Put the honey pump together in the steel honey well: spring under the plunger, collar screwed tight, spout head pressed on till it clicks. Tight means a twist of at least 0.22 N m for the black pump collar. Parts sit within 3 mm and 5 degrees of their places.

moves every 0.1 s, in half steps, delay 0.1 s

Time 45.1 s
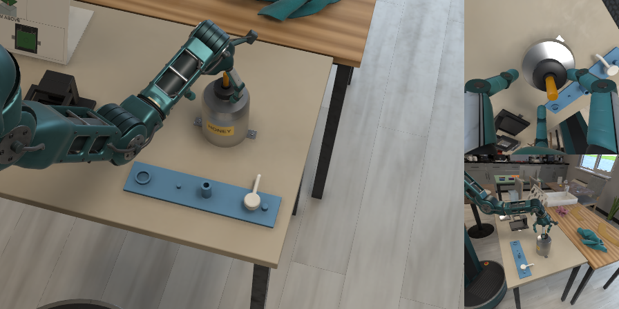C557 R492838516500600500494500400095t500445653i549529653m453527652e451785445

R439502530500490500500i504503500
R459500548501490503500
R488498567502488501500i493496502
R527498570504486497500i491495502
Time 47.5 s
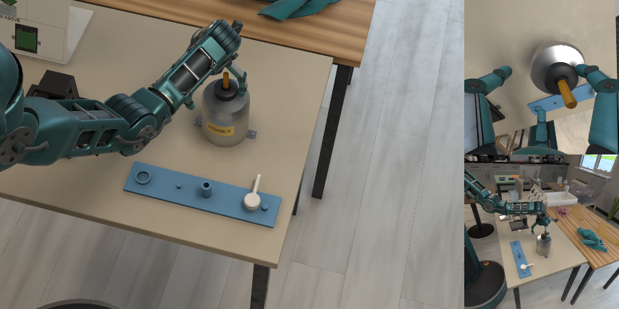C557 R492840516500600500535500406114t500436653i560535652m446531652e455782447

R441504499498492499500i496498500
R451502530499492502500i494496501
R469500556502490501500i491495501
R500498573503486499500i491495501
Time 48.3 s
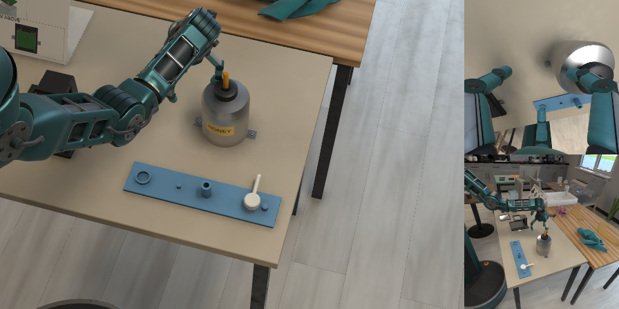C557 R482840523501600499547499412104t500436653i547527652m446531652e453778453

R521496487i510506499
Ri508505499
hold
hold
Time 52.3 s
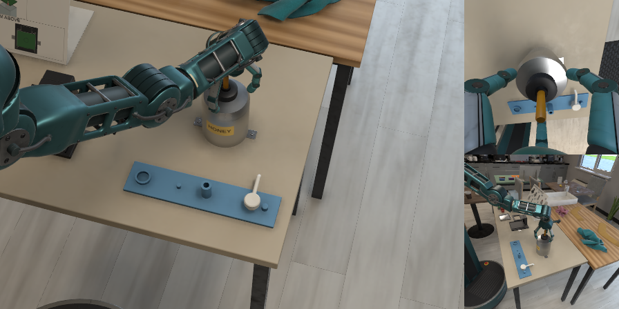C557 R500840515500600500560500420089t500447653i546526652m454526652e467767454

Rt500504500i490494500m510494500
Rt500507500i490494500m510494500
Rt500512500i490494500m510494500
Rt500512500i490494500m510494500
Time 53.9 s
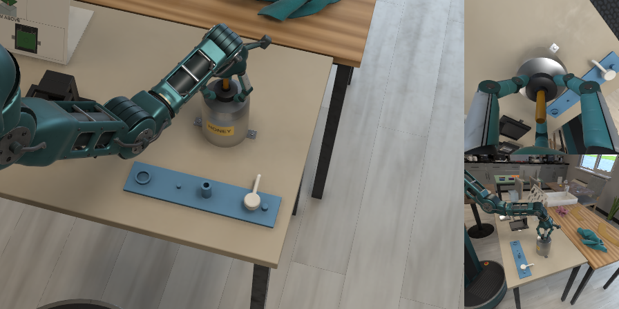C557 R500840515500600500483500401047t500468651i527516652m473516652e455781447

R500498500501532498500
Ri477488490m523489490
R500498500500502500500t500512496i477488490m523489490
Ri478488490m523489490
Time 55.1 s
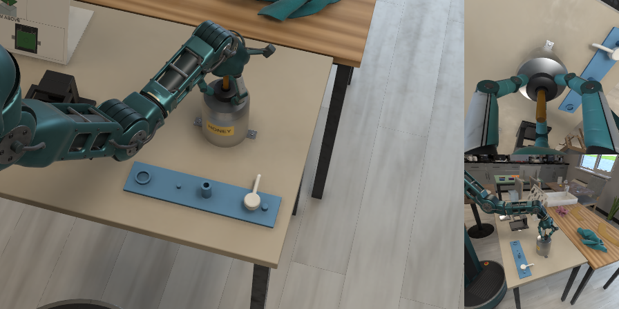C557 R500840515500600500459500409052t500465652i530517653m470517653e453783447

R500502500500448500500t500496501m495503500
R502500501500436500500m498501500
R500500500500434500500
R500500500500434500500
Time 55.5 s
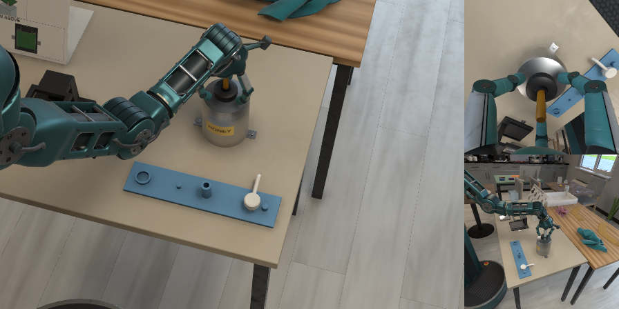C557 R500840515500600500485500401064t500460652i535520653m465520653e456781447

R500498500500440500500
R500498500501462503500
R500500500
R500500500500498500500
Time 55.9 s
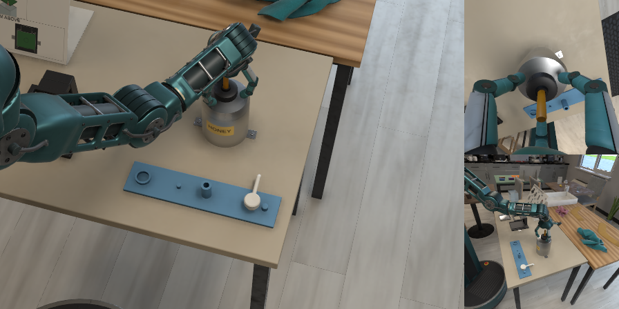C557 R500840515500600500532500405064t500460653i535520653m465520653e462775450

hold
R500500500
Rt500503500i497498500m503498500
R500500500500504500500t500509500i492495500m508495500
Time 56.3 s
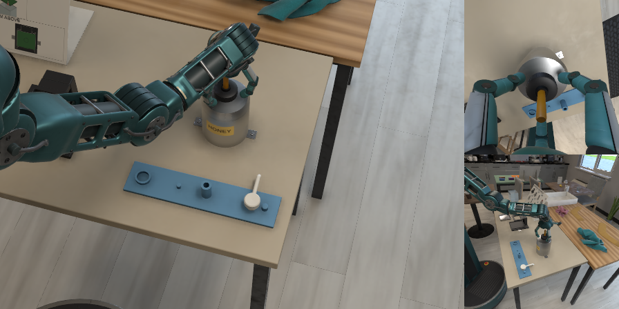C557 R500840515500600500533500406064t500460653i535520653m465520653e462775450

Rt500512500i489494500m511494500
R500500500t500503499i498499499m502499499
R500500500500498500500t500505498i492496497m507496497
Rt500511495i485491493m514492493
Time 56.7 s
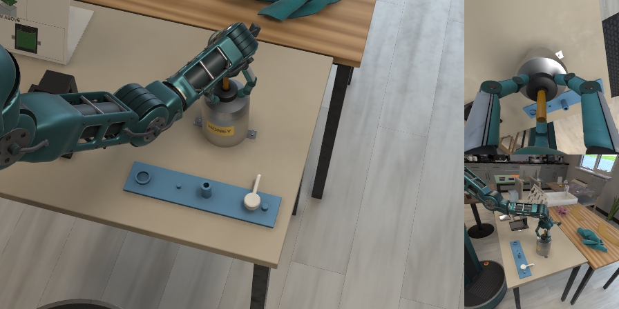C557 R500840515500600500531500405051t500467653i530517653m471517653e462775450

R500500500500498500500t500517494i478487491m521488491
Ri479488491
R500498500500504500500
R501498498500520500500
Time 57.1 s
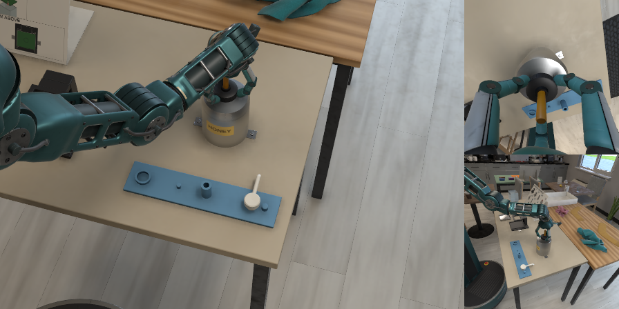C557 R500841515500600500532500405047t500469652i528516652m473516651e462775450

R500498500500536500500
R500498500500546500500
R500498500500548500500
R500498500500548500500
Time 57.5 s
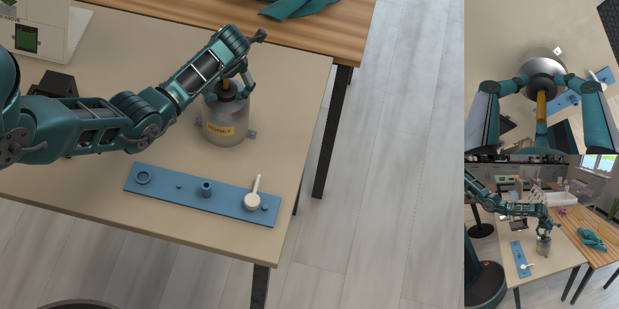C557 R500841515500600500506500400046t500468652i528516652m473515651e459778448

R501498498500550500500m518490493
R503498499500550500500
R500498500500548500500
R499498502501532498500i482489492m519489492
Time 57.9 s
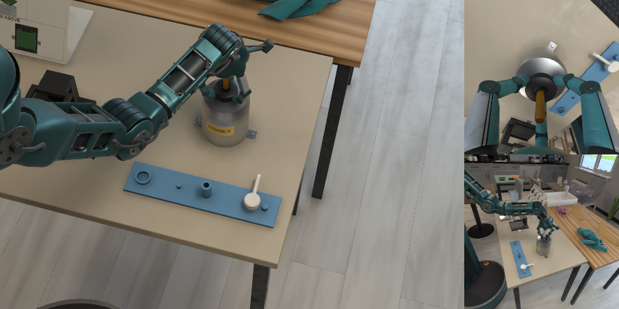C557 R501840515499600500472500404047t500468652i527515652m472516652e455782447

hold
hold
hold
hold
R498500499500506500500t500508498i490494497m510494497
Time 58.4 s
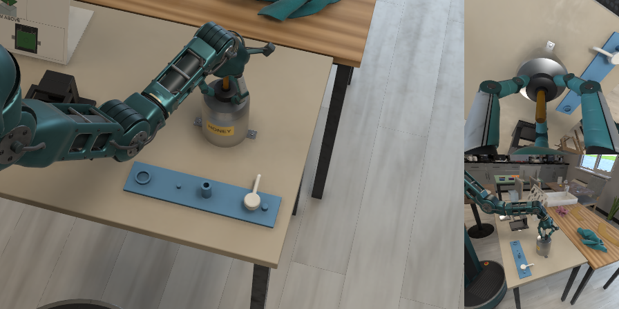C557 R501840515500600500464500407047t500469652i527516652m472516652e453783447

R498500499500508500500t500499500i499500500m501500500
Ri501500500m499500500
R501500498500500500500t500499500i501500500m498501500
Rt500499500i501501500m498501500
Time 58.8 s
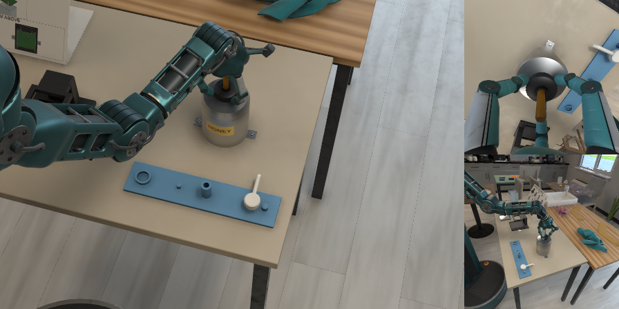C557 R500840515500600500462500407050t500466652i529517652m472516653e453783447

R501498498t500498500i502501500m497502500
R505484491500496500500t500491500i508504500m492504500
R510468483500490500500t500485500i512507500m488507500
R515454469500480500500t500486500i511506500m489506500
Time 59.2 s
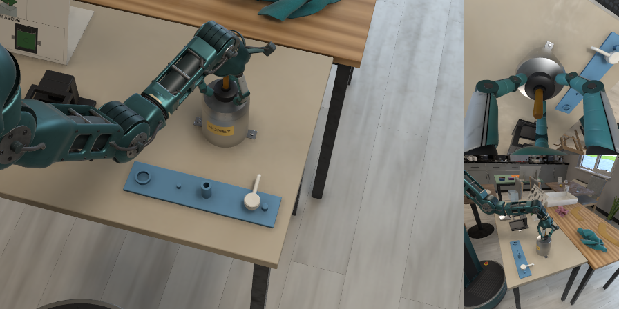C557 R501838514500600500465500406061t500461652i533519653m467519653e453783446

R520450456500472500500t500492500
R523464446500466500500
R523486439497464501500
R520506431497464501500
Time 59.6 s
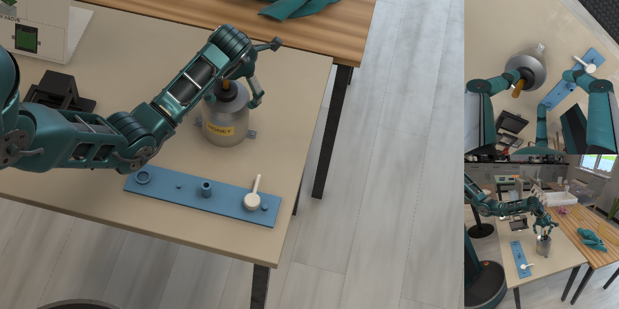C557 R505829504501600501486501401081t500450652i542524653m458524653e456784441

R520518427499464502500
R520532424499464502500
R519542421499464502500
R518550423500464500500
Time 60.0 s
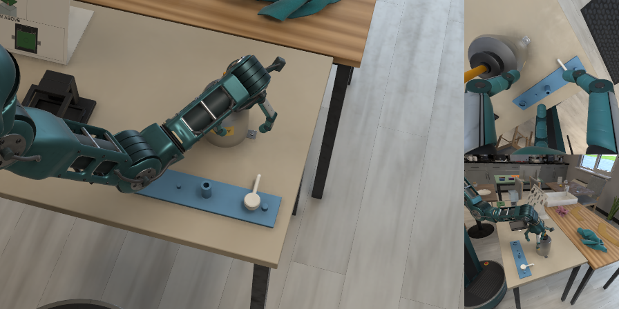C557 R510834488500600500514500401081t500450652i542524653m458524653e459787433

R518554427500464500500
R516558431498464499500
R516558435498462499500
R513556443500462500500
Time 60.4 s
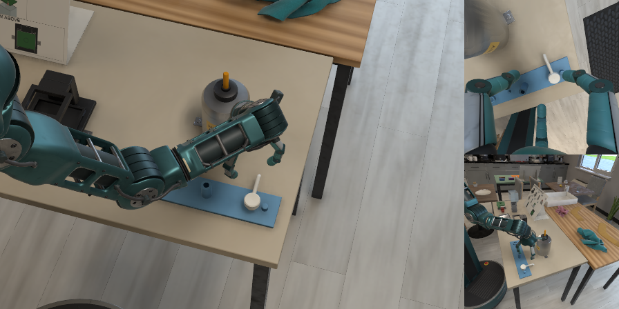C557 R513845474500600500537500407081t500450652i542524653m458524653e461788426

R510550453500464500500
R508542465498470499500
R506532476498476499500
R503516486500486500500
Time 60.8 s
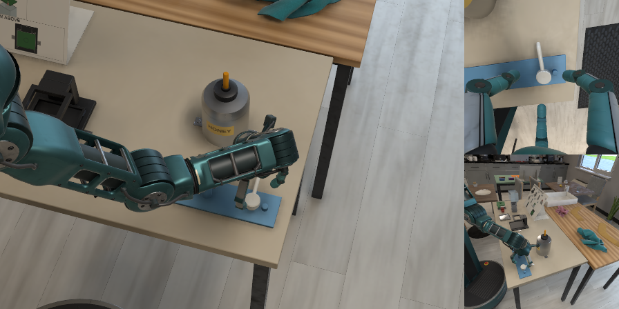C557 R515857462500600500562500422081t500450652i542524653m458524653e466786423

R500504496500494500500
hold
hold
R501516503t500503500i498499500m502499500
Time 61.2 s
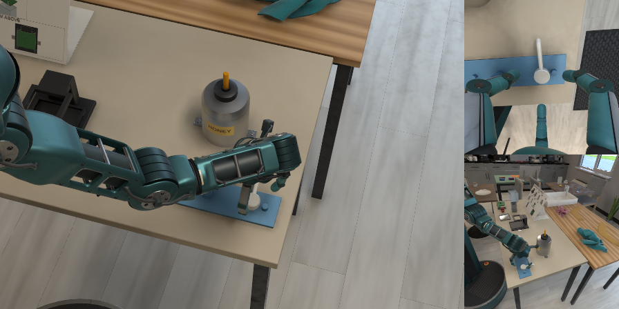C557 R515858461500600500566500425081t500450652i542524653m458524653e468785423

R501534503t500508500i493496500m507496500
R502542501t500512500i490494500m510494500
R502542501t500512500i490494500m510494500
R502532501t500512500i489494500m511494500
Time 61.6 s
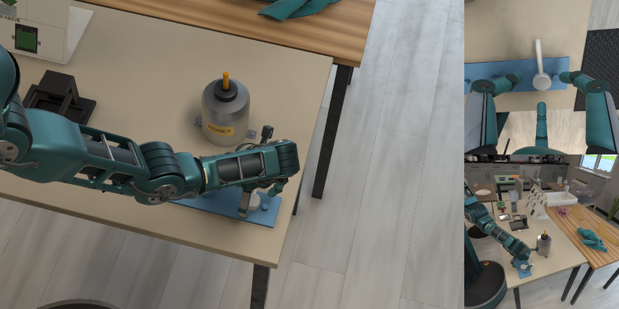C557 R516866462500600500566500425065t500459653i535520653m464521653e470782425

R500520500t500512500i489494500m511494500
Rt500512500i489494500m511494500
R500502500t500512500i489494500m511494500
Rt500503499i496498498m504498498
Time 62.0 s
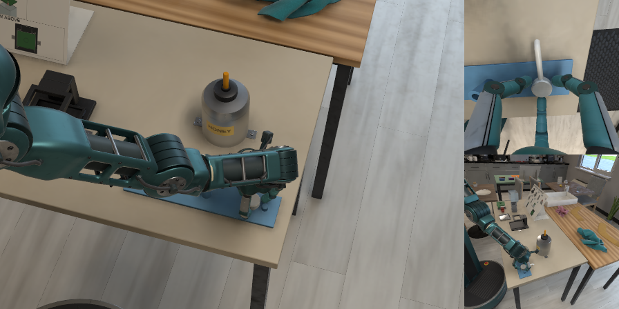C557 R516869462500600500566500425037t500474653i523513653m476514653e474779426

R500496500t500509496i488493494m512493494
R500482500t500515493i480489489m520489489
R499462502500502500500t500519491i477487487m523487487
R498432508500506500500i477487487m523487487
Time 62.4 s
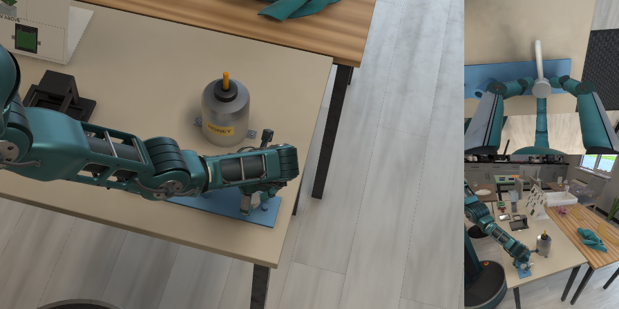C557 R516867462500600500566500425030t500477652i520512652m480512652e473780425

R493410512499512502500t500519490i475485485m525486485
R491404520499520502500
R489410528500530500500t500519491
R487418536500536500500
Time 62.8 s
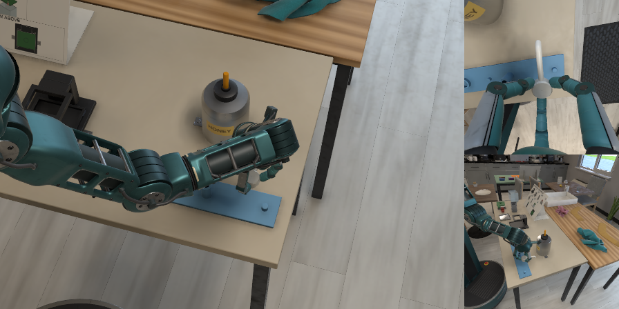C557 R514848465500600500556500417029t500478651i520512651m480512651e465787423

R485426544499538502500
R483434550499538502500
R481440554500536500500
R481446558502536501500
